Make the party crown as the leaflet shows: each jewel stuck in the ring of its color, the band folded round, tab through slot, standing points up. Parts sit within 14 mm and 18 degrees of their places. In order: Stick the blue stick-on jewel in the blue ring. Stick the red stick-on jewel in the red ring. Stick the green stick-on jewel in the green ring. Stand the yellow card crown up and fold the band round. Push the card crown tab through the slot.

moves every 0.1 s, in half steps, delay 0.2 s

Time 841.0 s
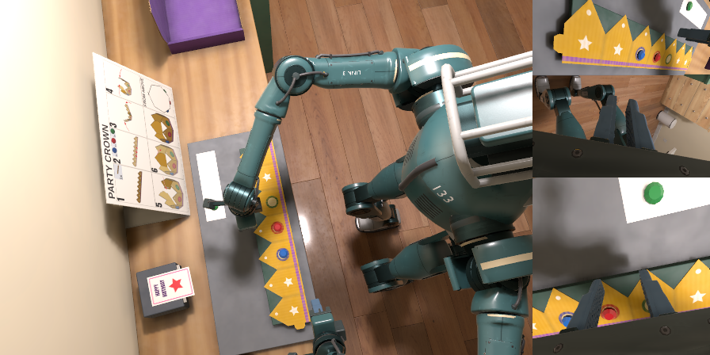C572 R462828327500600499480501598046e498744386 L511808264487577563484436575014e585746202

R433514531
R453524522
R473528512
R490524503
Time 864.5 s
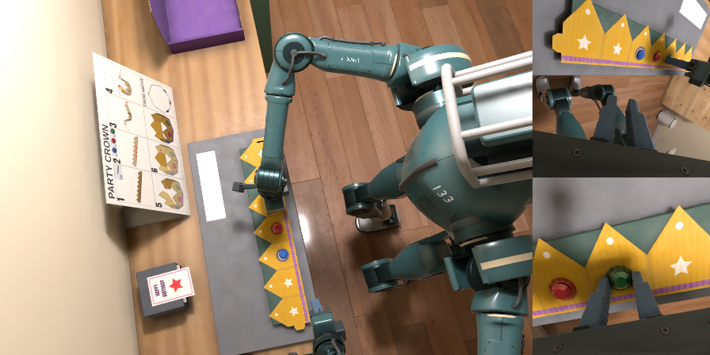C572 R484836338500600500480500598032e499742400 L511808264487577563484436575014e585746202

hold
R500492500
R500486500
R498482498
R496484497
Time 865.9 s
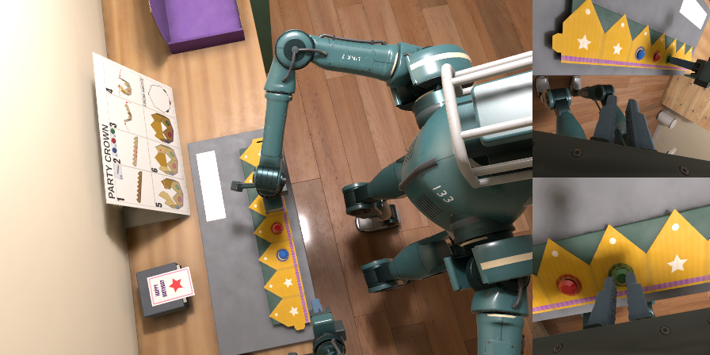C572 R483833337500600500480500598006e499740400 L511808264487577563484436575014e585746202

hold
hold
R500504500
R500510502
R500512502
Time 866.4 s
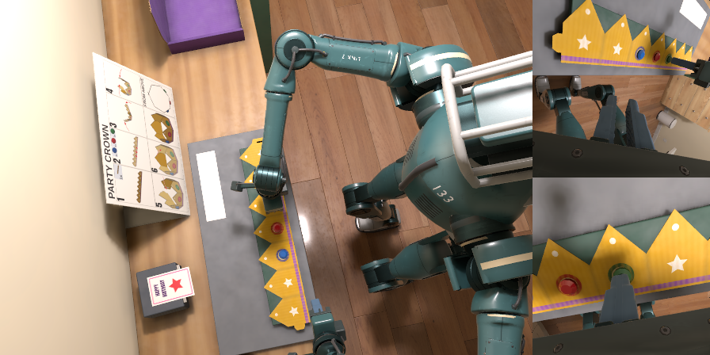C572 R483833337500600500480500598000e499740400 L511808264487577563484436575014e585746202

R500510500
R500508500
R500508500
R500510500
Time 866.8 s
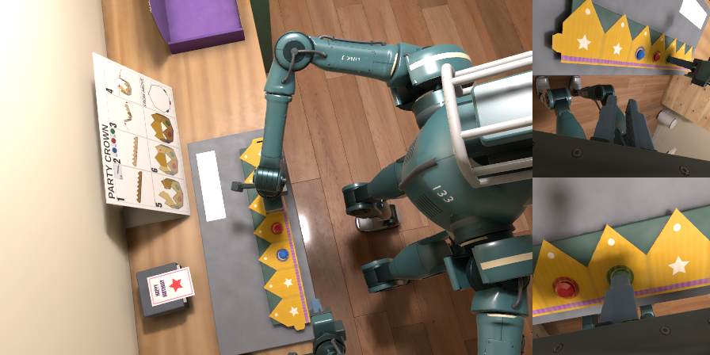C572 R483835338500600500480500598000e499741400 L511808264487577563484436575014e585746202

R500512500
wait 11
R500502500
R500494500500500500538
hold
R500494500
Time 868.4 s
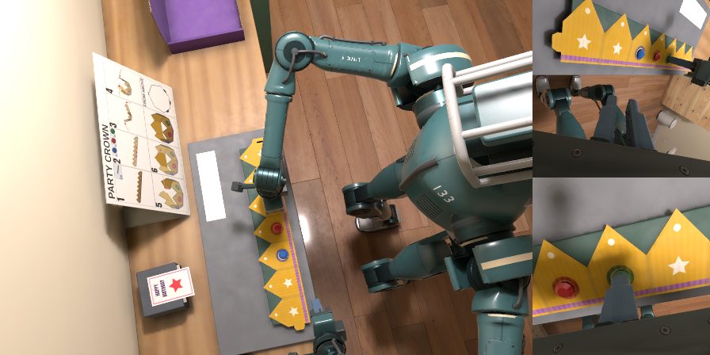C572 R483835338500600500480500598000e499741400 L511808264487577563484436575014e585746202

hold
hold
hold
R500502500
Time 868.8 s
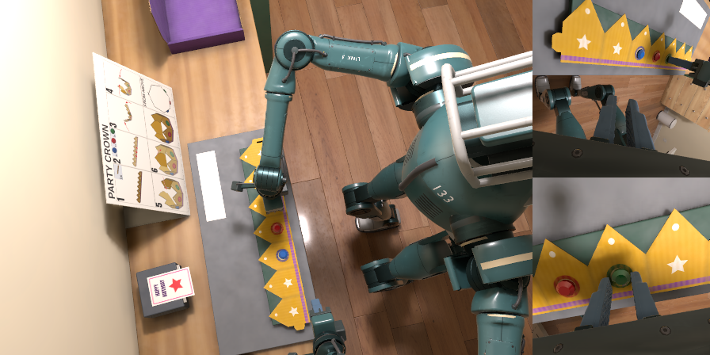C572 R483834338500600500480500598035e499741400 L511808264487577563484436575014e585746202

R500508500
R500514500
R500514500
R500508500
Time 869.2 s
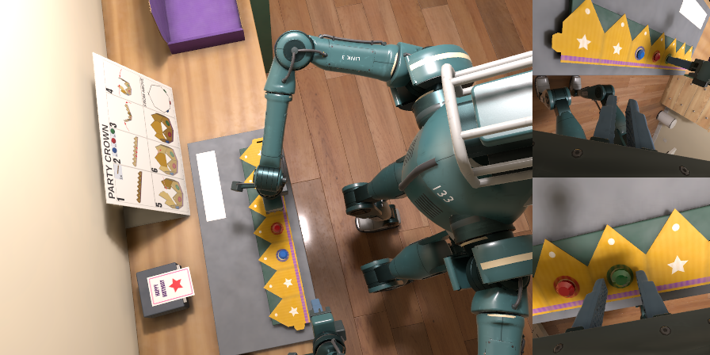C572 R483835338500600500481500598038e499742400 L511808264487577563484436575014e585746202

R500504500
hold
R500502500500500500476
hold
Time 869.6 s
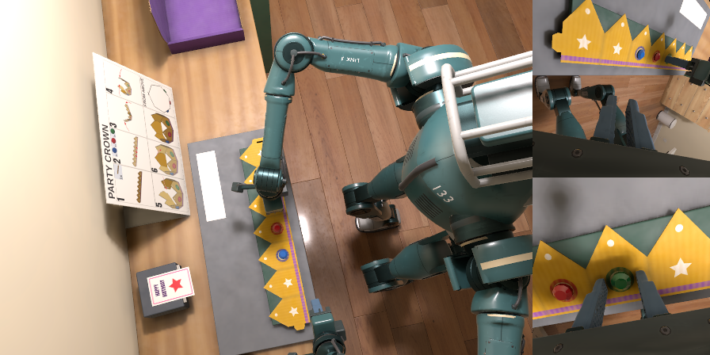C572 R483836338500600500481500598038e499742400 L511808264487577563484436575014e585746202

hold
hold
hold
hold
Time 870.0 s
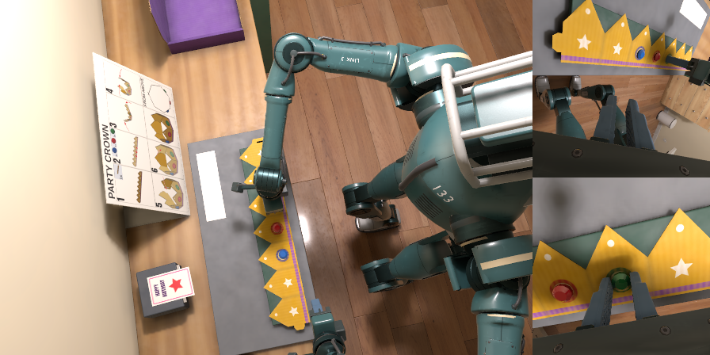C572 R483836338500600500481500598023e499742400 L511808264487577563484436575014e585746202

hold
hold
R500496500
R500492500
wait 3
R500504500
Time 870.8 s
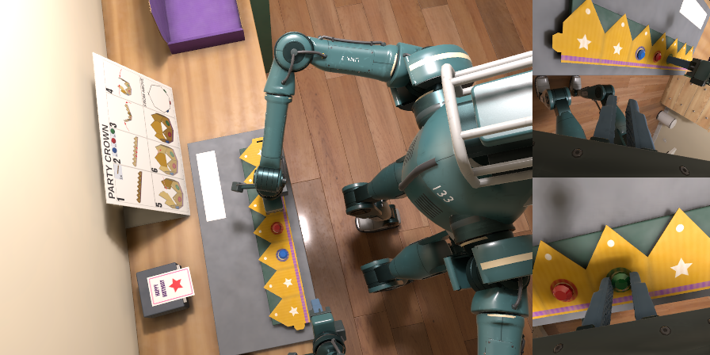C572 R483835338500600500481500598023e499742400 L511808264487577563484436575014e585746202

R500506500500500500510
R502506500
hold
hold
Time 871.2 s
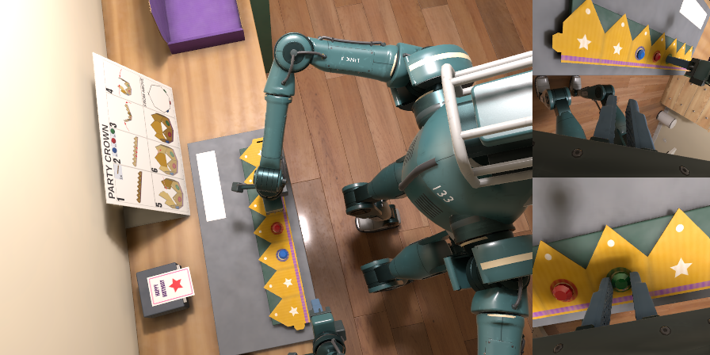C572 R483836338500600500481500598033e499742400 L511808264487577563484436575014e585746202

R500496502500500500513
R501480508496500499500
R500462516492500499472
R502454534483502496500e520472574
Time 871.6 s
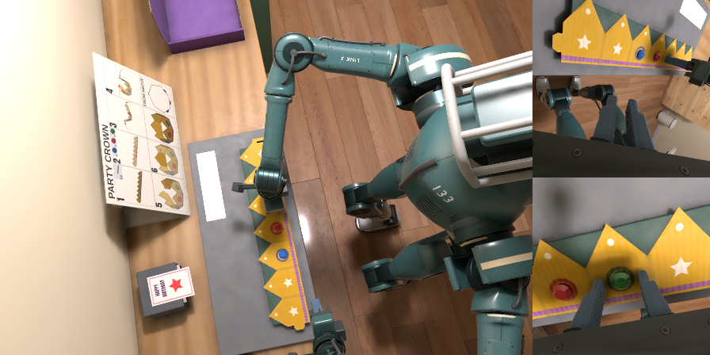C572 R483835338500600499480501598046e499741401 L511808264487577563484436575014e585746202

R507458552475502495500
R509460565469502494500
R509460569465500495500
R509462569465500493500
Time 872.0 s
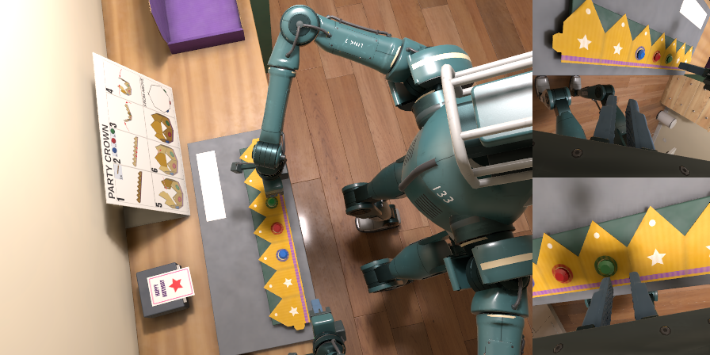C572 R484826348503598482482518597015e505738421 L511808264487577563484436575014e585746202

R509462567467500492500
R509462569467502492500
R509460569467502492500
R509462569467500492500
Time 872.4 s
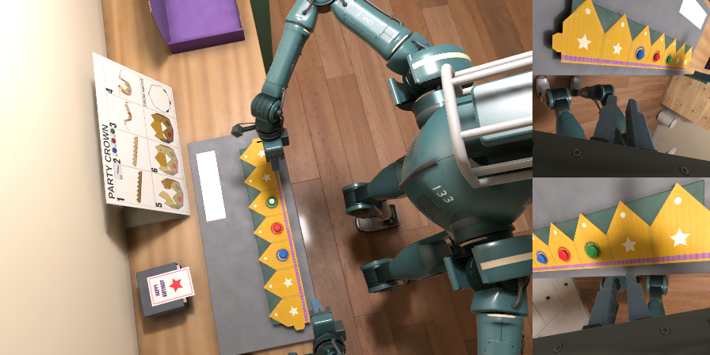C572 R486817362507590458484543589014e521743445 L511808264487576563484436575014e585746202

R506464564469500494500
R505472550477500495500
R504480532485500496500
R502492516492500497500
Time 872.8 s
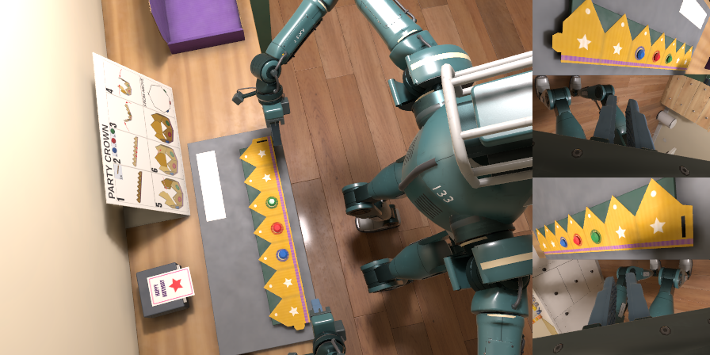C572 R488810376510579439486562578014e536748457 L511808265487577563484436575014e585746202

hold
hold
hold
hold
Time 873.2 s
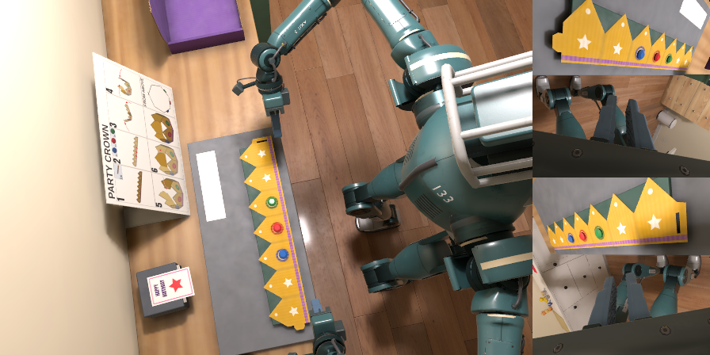C572 R488809378511576436487565575014e539749459 L511808264487577563484436575014e585746202

L497502504500498500500
L491504509502494500500
L486506518506490499500
L481508525508486499500
L476510533510480499500
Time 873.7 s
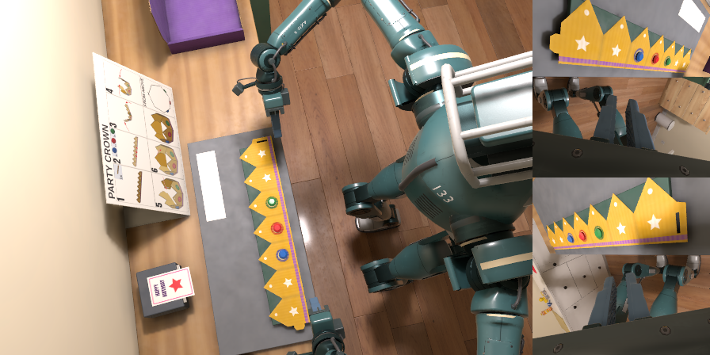C572 R488809378511576436487565575014e538749459 L509809266485575564481434573014e583746202

L471510540514476498500e478514505
L470510546518474496500e480520503
R500498500 L467508555522470495500e474522505
L464506561526466495500e471522506
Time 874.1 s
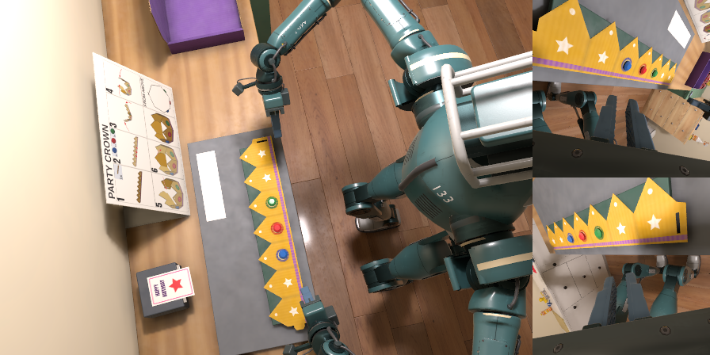C572 R488809378511576436487565575014e538749459 L504811274476570567469429563014e579748203

L464506567531462494500e471528510
L465500571537460491500e473536510
L467496573545460488500e471542512
L467488575551458487500e470548516
